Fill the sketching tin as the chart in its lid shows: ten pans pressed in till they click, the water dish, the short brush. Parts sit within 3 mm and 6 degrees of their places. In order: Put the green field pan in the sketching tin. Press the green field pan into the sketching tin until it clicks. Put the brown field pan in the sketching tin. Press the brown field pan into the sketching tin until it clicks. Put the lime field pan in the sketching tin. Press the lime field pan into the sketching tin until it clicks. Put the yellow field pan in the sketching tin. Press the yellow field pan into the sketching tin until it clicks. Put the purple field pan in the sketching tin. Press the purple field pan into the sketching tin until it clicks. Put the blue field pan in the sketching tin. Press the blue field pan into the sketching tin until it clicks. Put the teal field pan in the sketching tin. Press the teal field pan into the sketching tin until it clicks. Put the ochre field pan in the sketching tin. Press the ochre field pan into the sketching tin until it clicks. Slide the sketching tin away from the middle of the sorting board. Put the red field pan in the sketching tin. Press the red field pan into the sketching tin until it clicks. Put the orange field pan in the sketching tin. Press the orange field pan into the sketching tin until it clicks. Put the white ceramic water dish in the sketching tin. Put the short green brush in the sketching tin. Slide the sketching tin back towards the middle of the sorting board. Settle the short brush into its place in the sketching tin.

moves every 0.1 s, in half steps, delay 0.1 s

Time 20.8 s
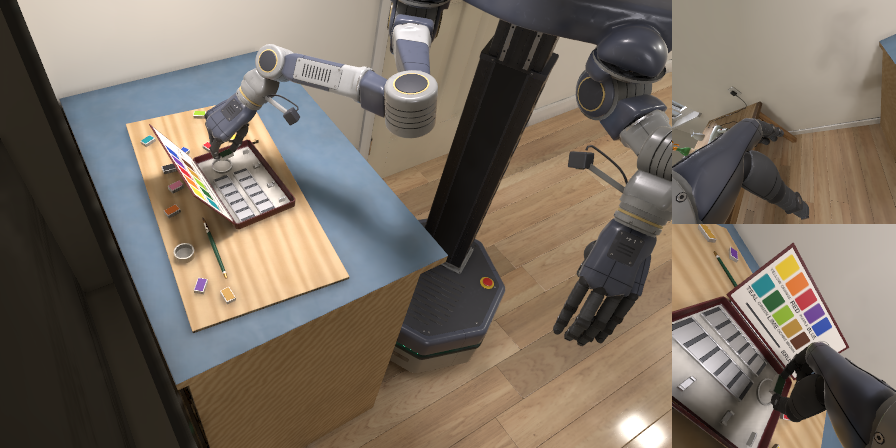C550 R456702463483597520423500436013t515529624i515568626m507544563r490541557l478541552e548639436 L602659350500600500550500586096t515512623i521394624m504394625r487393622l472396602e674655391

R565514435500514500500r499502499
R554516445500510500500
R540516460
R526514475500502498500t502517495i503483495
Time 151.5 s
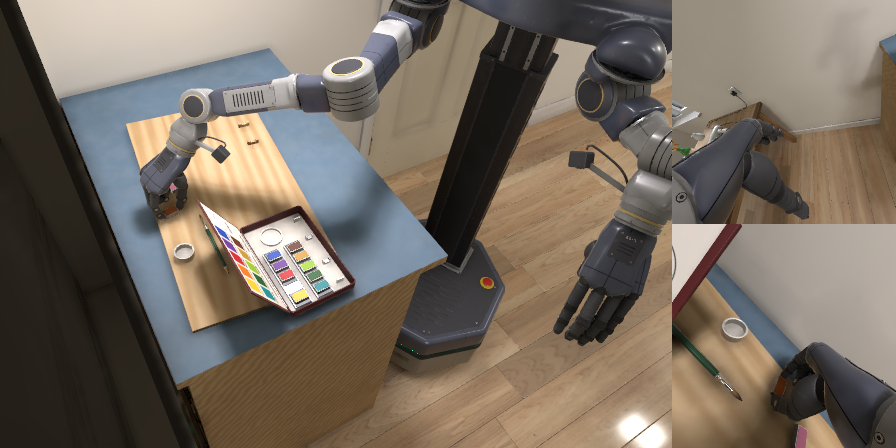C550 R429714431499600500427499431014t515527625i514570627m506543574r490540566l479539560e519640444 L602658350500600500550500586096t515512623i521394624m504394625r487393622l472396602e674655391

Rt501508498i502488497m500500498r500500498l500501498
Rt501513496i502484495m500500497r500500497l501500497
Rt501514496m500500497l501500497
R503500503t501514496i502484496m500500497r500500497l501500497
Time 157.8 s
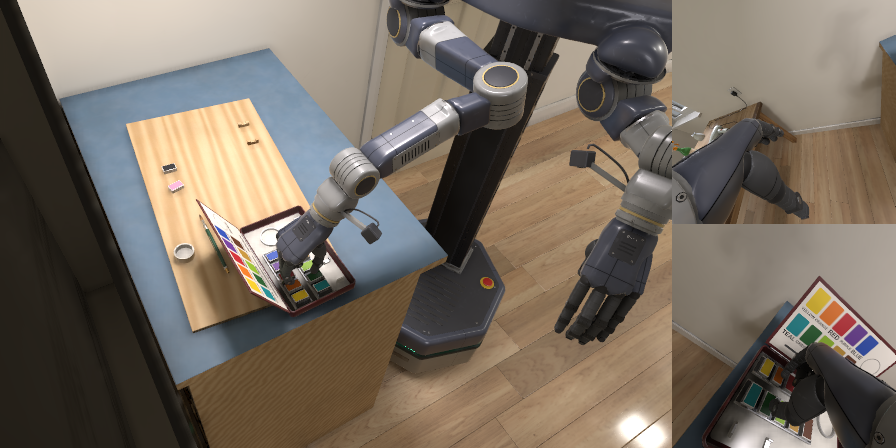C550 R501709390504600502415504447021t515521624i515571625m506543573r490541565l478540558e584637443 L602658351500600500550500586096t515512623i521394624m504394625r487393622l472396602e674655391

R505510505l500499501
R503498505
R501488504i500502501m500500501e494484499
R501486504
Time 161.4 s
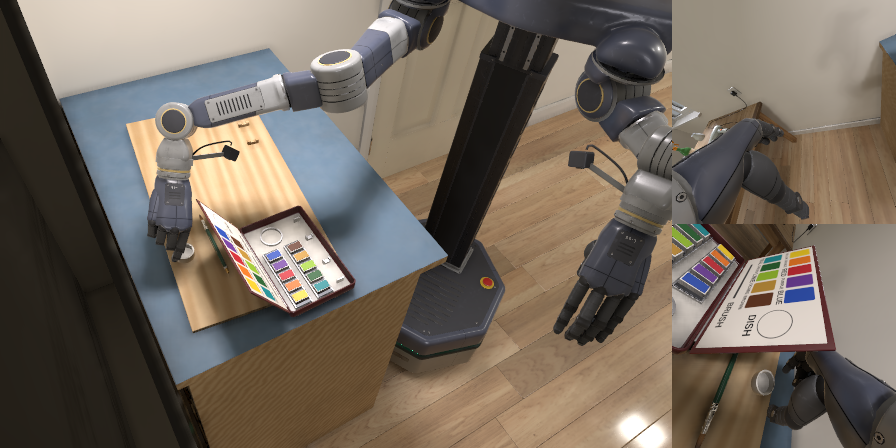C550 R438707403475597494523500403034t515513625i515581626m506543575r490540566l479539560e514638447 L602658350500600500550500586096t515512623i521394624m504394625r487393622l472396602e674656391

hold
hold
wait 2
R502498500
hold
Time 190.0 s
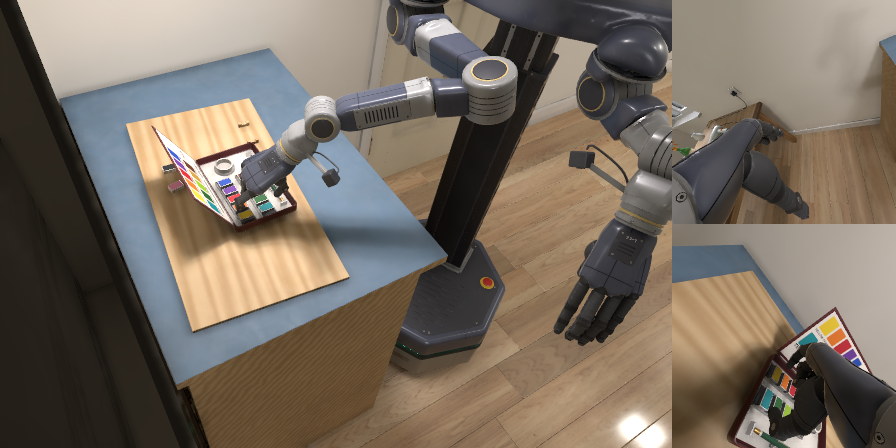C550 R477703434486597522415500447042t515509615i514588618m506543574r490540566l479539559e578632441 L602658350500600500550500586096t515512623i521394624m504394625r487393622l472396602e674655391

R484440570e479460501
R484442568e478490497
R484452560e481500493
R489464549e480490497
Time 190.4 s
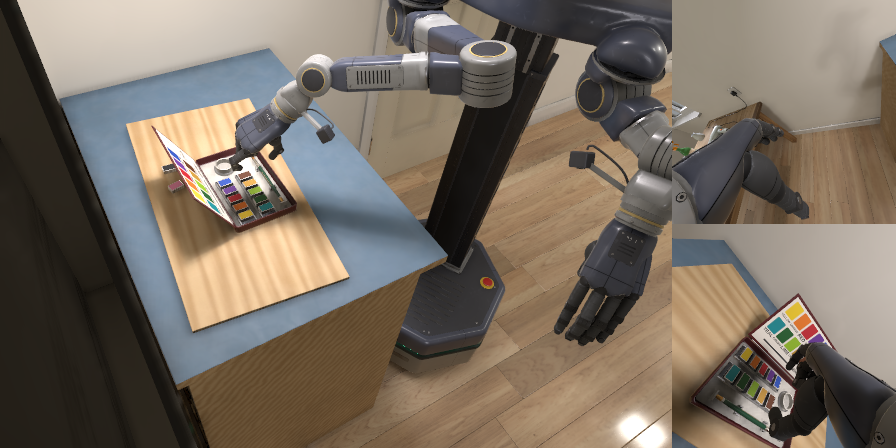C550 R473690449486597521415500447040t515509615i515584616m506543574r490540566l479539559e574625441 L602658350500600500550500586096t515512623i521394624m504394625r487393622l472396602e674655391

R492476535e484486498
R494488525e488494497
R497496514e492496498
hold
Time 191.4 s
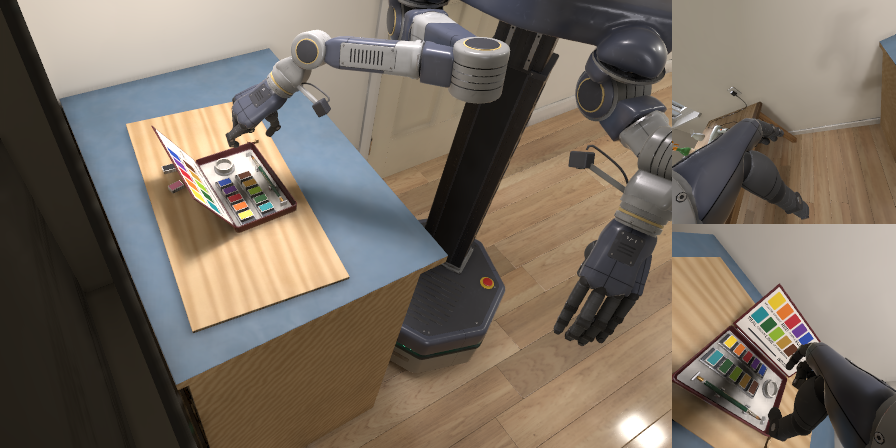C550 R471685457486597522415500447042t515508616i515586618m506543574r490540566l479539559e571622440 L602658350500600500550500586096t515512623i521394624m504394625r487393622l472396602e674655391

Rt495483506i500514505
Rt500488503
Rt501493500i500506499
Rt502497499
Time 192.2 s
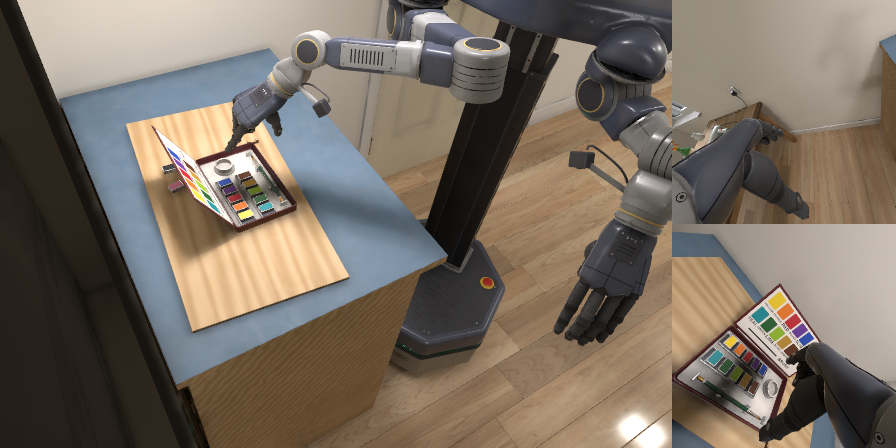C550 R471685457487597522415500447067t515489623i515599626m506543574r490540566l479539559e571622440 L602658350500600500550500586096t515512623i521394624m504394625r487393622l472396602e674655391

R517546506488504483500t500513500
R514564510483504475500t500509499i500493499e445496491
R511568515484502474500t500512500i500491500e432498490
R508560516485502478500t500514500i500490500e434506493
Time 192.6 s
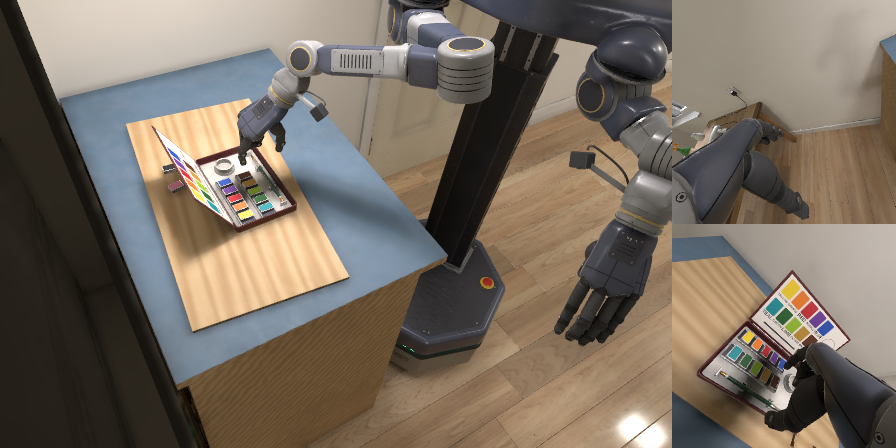C550 R476697457502599513415508449044t515506624i515587626m506543574r490540566l479539559e565622439 L602658350500600500550500586096t515512623i521394624m504394625r487393622l472396602e674655391

R505546514491502486500t500513500i500489500
R503534507496500493500t500510500i500489500
R501522502t500508500i500488500
R501512502t500508500i500486500
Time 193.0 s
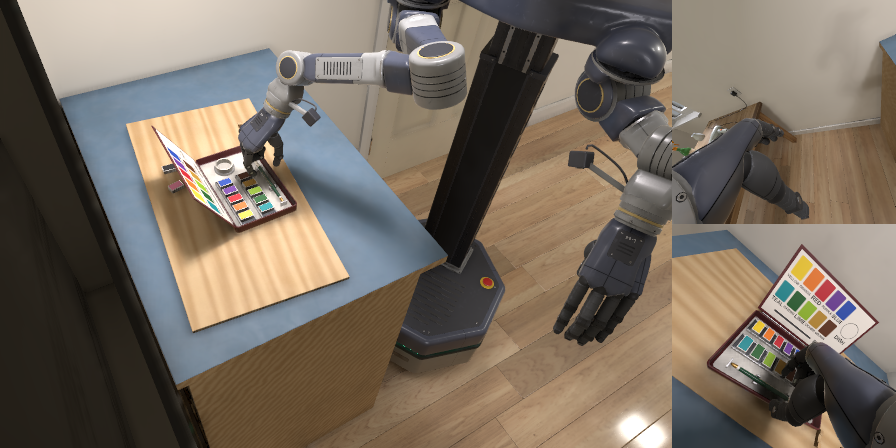C550 R477707459511599507415513449020t515522624i515572626m506543574r490540566l479539559e554625437 L602658350500600500550500586096t515512623i521394624m504394625r487393622l472396602e674655391

Rt500509500i500493500
R500502502t500508500i500493499
Rt500503499i501494498
Rt500501500i500497500
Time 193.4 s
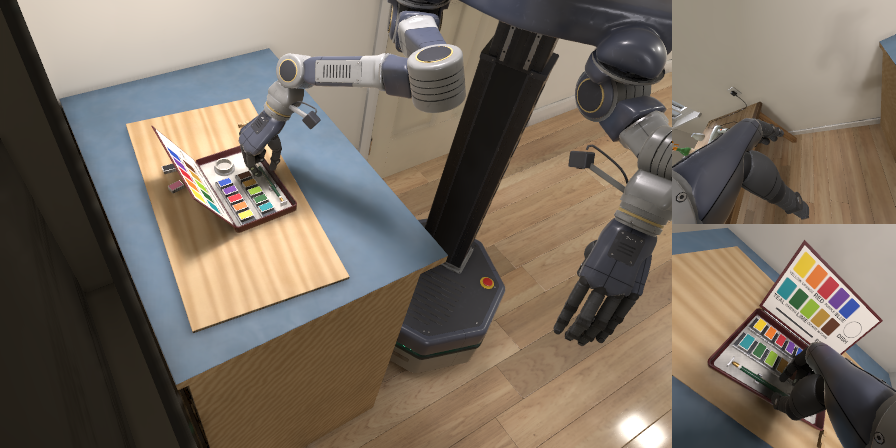C550 R477707459511599507415513449007t515531624i515563625m506543574r490540566l479539559e554626437 L602658350500600500550500586096t515512623i521394624m504394625r487393622l472396602e674655391

Rt500501500i500498500
R500504502t501506499i501495499m500500498r500501498l500500498
R498510501t500501500i500499500m500500501r500500501l500499500
R497516503t500501500i500502500r500500501l500500501
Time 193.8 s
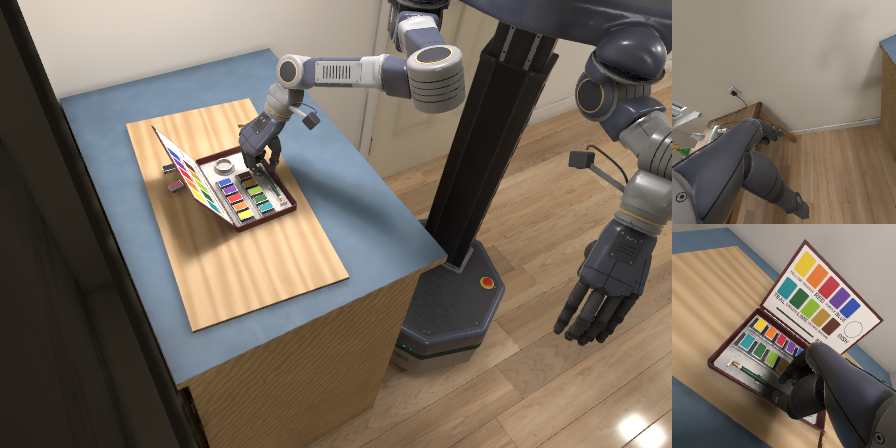C550 R477709459511599507415513449001t515534624i516557625m507543573r490540565l479539558e553627437 L602658350500600500550500586096t515512623i521394624m504394625r487393622l472396602e674655391

R499520504
R500518502
R500514502t500499501
Rt500498501
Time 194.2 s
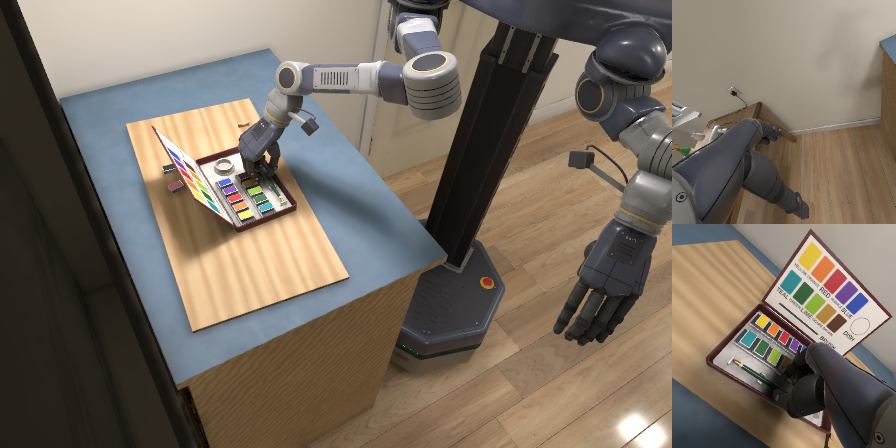C550 R476712459511599507415513449002t515535624i516560625m507543575r490540566l479539560e553630437 L602658350500600500550500586096t515512623i521394624m504394625r487393622l472396602e674655391

R501506502t499497501
Ri499502501e500496500
hold
Rt500496501
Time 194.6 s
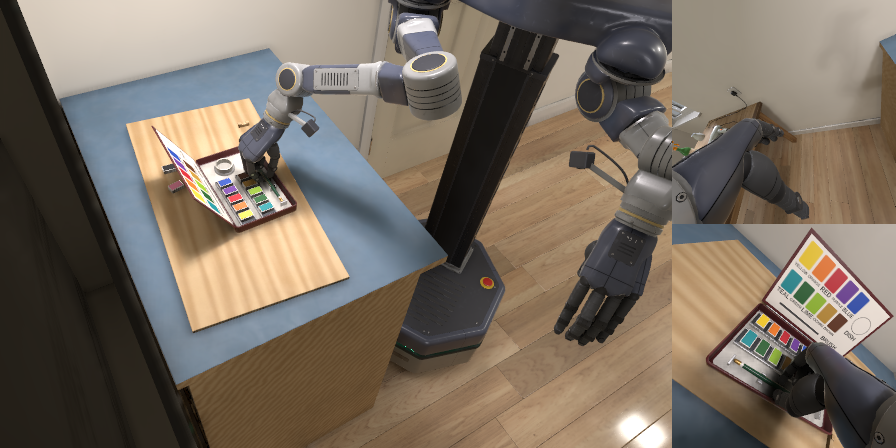C550 R476712459511599506415513449001t515535624i516559625m507543575r490540566l479539560e552630437 L602658350500600500550500586096t515512623i521394624m504394625r487393622l472396602e674655391

Rt500495501i499504502
Rt500502501i500499501
R501504504t500504500i500496500
R501506504t500505500i501493500
R503502505t500500499i501493499
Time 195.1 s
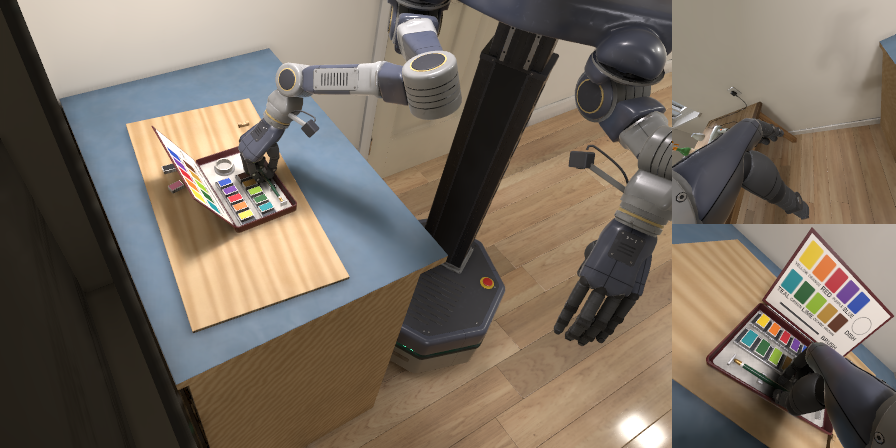C550 R476712459511599506415513449000t515536625i516559626m506543575r490540566l479539560e552629437 L602658350500600500550500586096t515512623i521394624m504394625r487393622l472396602e674655391

R503500505t501503499i501497499
R501500506t501507498i501493497m500500498r500500499l500500499
R500500508t502512497i502490496m500500497r500500497l500500497
Rt501512497i502489496m500500497l501500497
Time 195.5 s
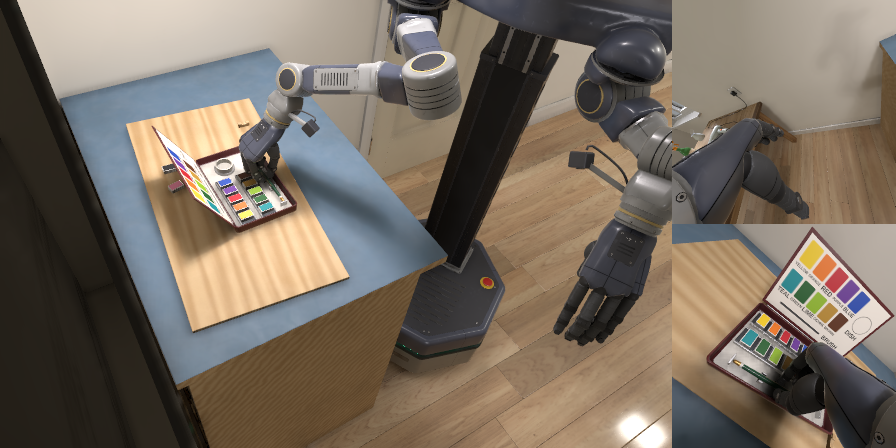C550 R477713459511599507415513449000t515537624i516556626m507543574r490540566l479539560e552629437 L602658350500600500550500586096t515512623i521394624m504394625r487393622l472396602e674655391

Rt501511497m500500497r500500497
R499500504m500500497r500500497l501501497
Rm500500497
Rm500500497r500500497
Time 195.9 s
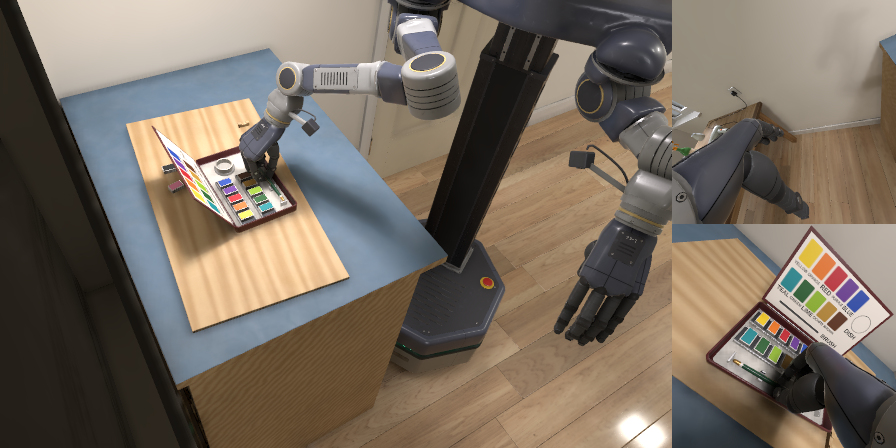C550 R477712460511599507415513449000t515538625i517556626m507543570r490540562l479540556e552630437 L602658350500600500550500586096t515512623i521394624m504394625r487393622l472396602e674655391

Rm500500497r500500497l500500498
Rt501508497i501491497r500500498
Rt500503499i500497499m500500501r500500501l501500500
R500498502t500499500i500501500m500500502l500500501
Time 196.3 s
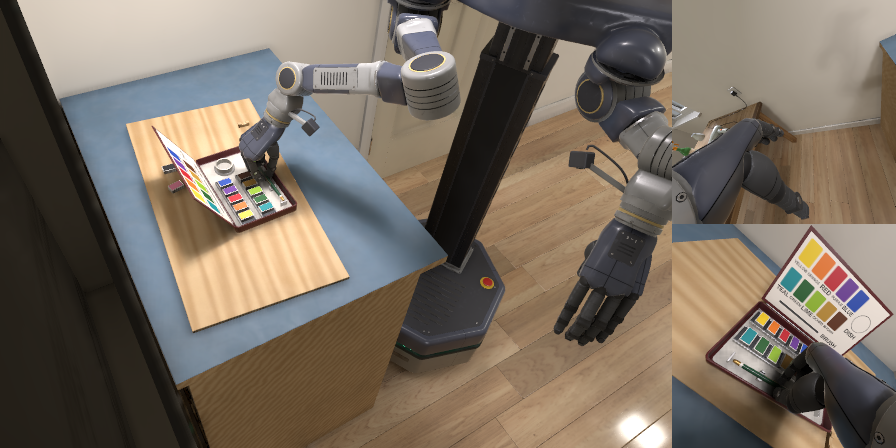C550 R477712460511599507415513449000t515538625i517556626m507543567r490540559l479540554e552630437 L602658350500600500550500586096t515512623i521394624m504394625r487393622l472396602e674655391

R500494502t500498500i500502500
R500488502t500496500i500503500l500500501
R500480502500500500500t500495500i500504500
R501476502t500495500i499503499m500500502r500500502l500500502
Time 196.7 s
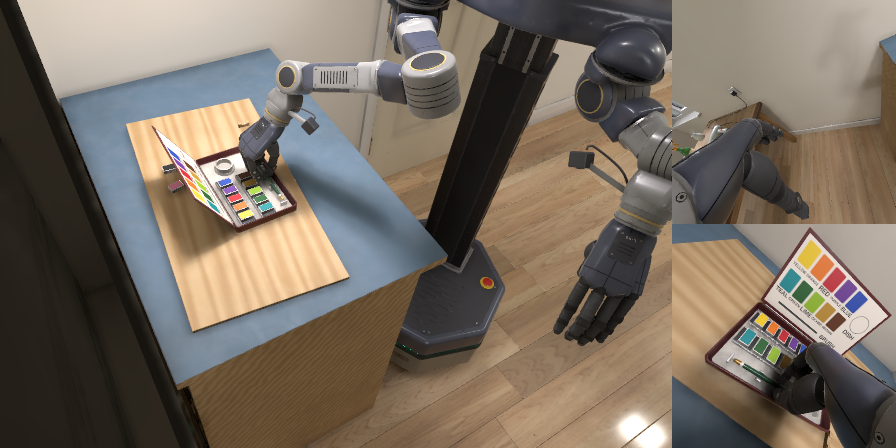C550 R476711460511599507415513449000t515536624i516559626m507544569r490540561l479540555e552629437 L602658350500600500550500586096t515512623i521394624m504394625r487393622l472396602e674655391

R501482502t500497500i499501499
Rt500499500m500500502r500500502
Rt500501500m500500502r500500502l500500502
Rm500500502r500500502
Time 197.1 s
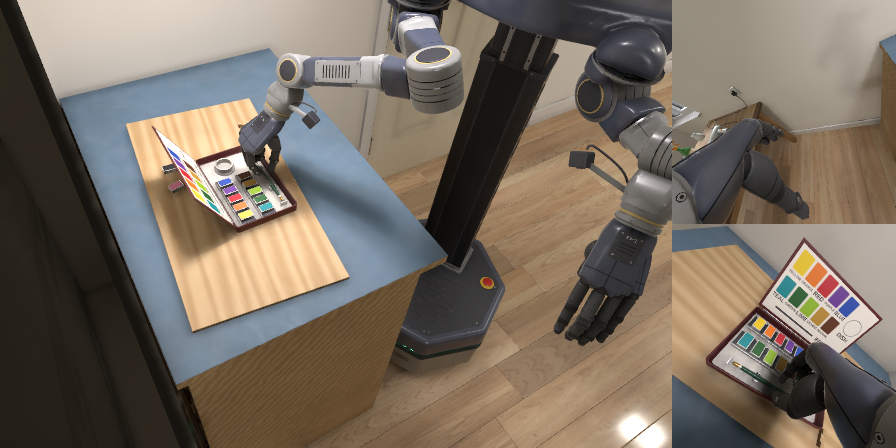C550 R477708460511599507415513449005t515532625i516561625m507543571r490540563l478540557e553627437 L602658350500600500550500586096t515512623i521394624m504394625r487393622l472396602e674655391

R499496504t500496500i499505500m500500502r500500502
R496478507501500502500t500487500i499513500m500500502r500500502l500500501
R492456515503500507500t500479500i500521500e508476502
R486434525503500515500t500481500i500519500l501499501e511468505
R478420534503500521500e515472506
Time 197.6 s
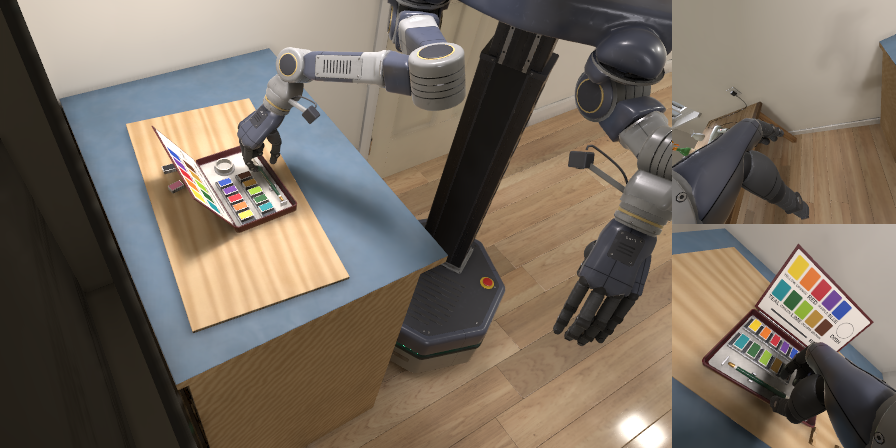C550 R476703461509599508415512449022t515521625i515573625m507543574r490540566l478540559e554624438 L602658350500600500551500586096t515512623i521394624m504394625r487393622l472396602e674655391

R477420536504498519500e509478506
R481428530503498515500i500501500e504472507
R485450521
R488472516
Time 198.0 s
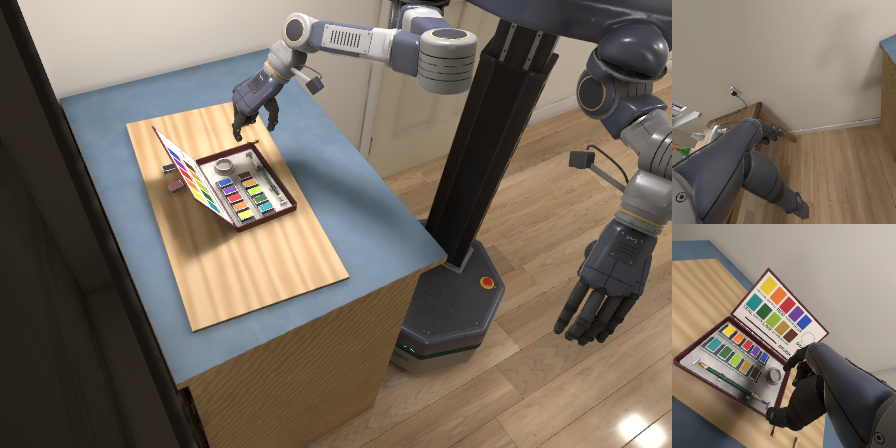C550 R471686468494599510414501448040t515509625i515584625m507543574r491540566l479539559e556618439 L602658350500600500550500586096t515512623i521394624m504394625r487393622l472396602e674655391

R491488510
hold
hold
hold
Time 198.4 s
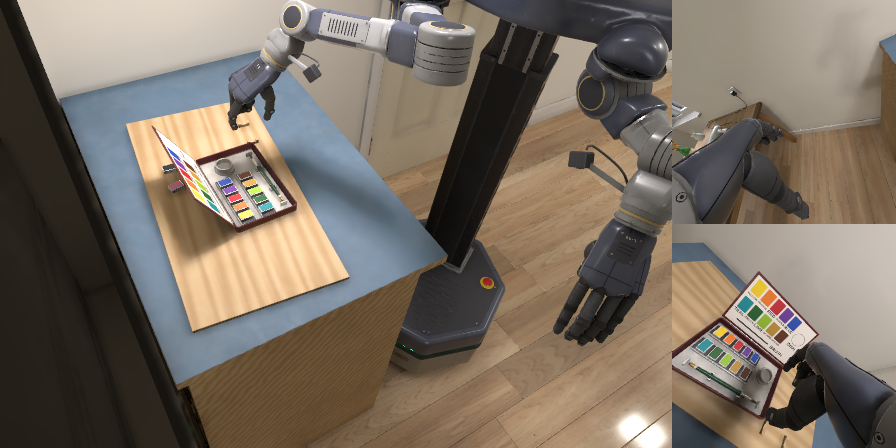C550 R469682470494599510414500448040t515509625i515584625m507543574r491540566l479539559e554616440 L602658350500600500550500586096t515512623i521394624m504394625r487393622l472396602e674655391

hold
hold
R502500500
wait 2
R500500502
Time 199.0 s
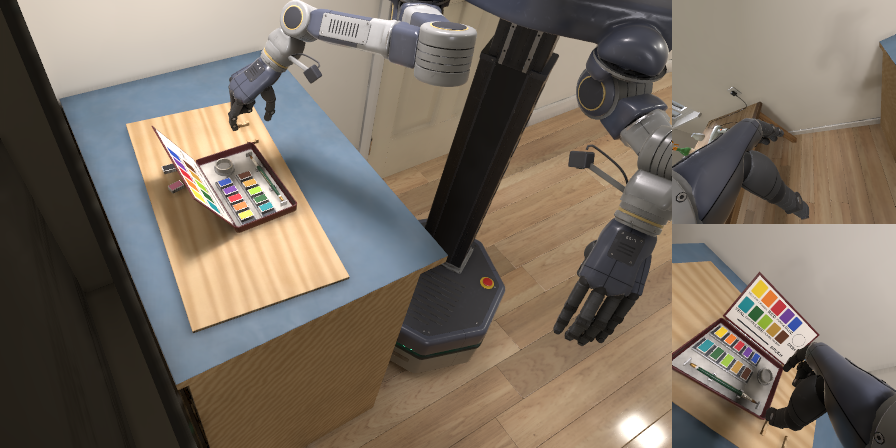C550 R469682469494599510414500448040t515509625i515584625m507543574r491540566l479539559e555616440 L602658350500600500550500586096t515512623i521394624m504394625r487393622l472396602e674655391

hold
hold
hold
hold
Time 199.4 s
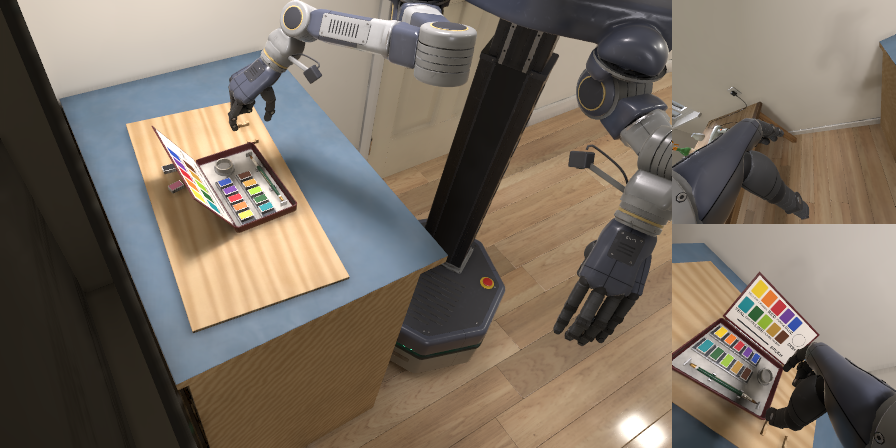C550 R469682469494599510414500448040t515509625i515584625m507543574r491540566l479539559e555616440 L602658350500600500550500586096t515512623i521394624m504394625r487393622l472396602e674655391

hold
hold
hold
hold
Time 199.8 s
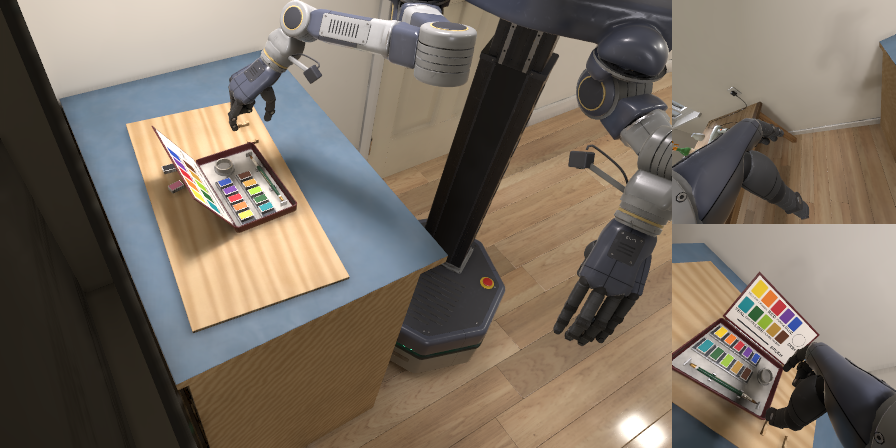C550 R469682469494599510414500448040t515509625i515584625m507543574r491540566l479539559e555616440 L602658350500600500550500586096t515512623i521394624m504394625r487393622l472396602e674655391

done
